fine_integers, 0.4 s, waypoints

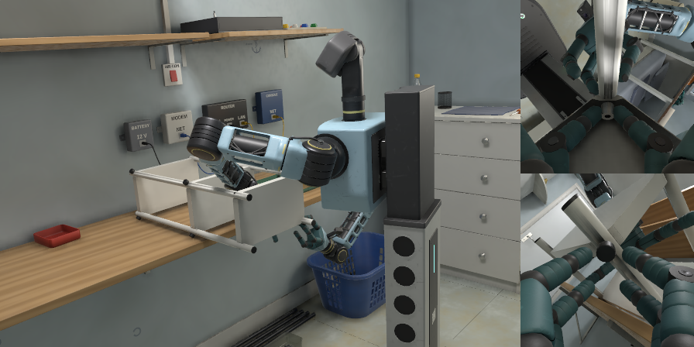R 271 -64 792, 25 70 67, 44 -70 56, 26, tips 19 -21 131, 19 21 131, -19 20 131, -19 -21 131. L 285 -38 834, -54 -55 -63, -17 -66 73, 112, tips 19 92 115, 19 -92 115, -19 -12 132, -19 13 133. Base. Camera -421 1307 1346, 50 -83 -23, -86 -50 -8
27103,-6442,79223,-5761,-9973,-25556,2594,1854,-2082,13101,1857,2132,13131,-1857,2037,13131,-1857,-2075,13129,28522,-3846,83424,22736,-4913,-5919,11170,1862,9208,11519,1857,-9193,11522,-1857,-1205,13180,-1857,1310,13280,0,0,0

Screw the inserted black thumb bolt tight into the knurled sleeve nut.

26914,-7708,80623,404,-14797,-35509,2611,1854,-2156,13104,1857,2047,13130,-1857,2067,13138,-1857,-2049,13141,28450,-3809,83447,22859,-4857,-5767,11170,1860,9205,11481,1857,-9142,11572,-1857,-586,12954,-1857,575,13013,-7,22,4
